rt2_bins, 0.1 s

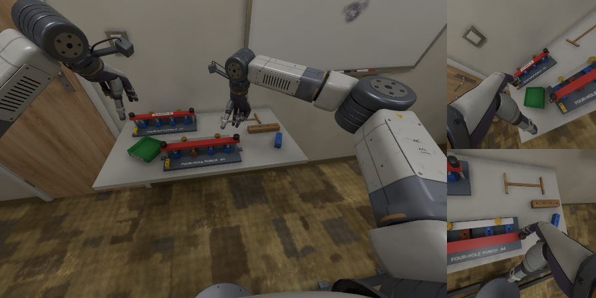R 622 -118 170, -29 35 -89, 69 -56 -45, 96, tips 15 -12 123, 23 106 124, 6 106 125, -10 40 66, -21 39 60. L 611 211 284, 0 0 -100, -100 0 0, 96, tips 15 12 123, 23 -106 124, 6 -106 125, -10 -40 66, -22 -39 60. Base. Head -9 44. Camera 131 -13 517, 71 -12 -69, -16 -99 0

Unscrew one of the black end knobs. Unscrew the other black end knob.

0 130 125 128 116 125 113 0 128 128 128 128 128 128 128 128 128 128 128 128 128 128 128 128 128 128 128 128 128 0 128 128 128 128 128 128 128 128 128 128 128 128 128 128 128 128 128 128 128 128
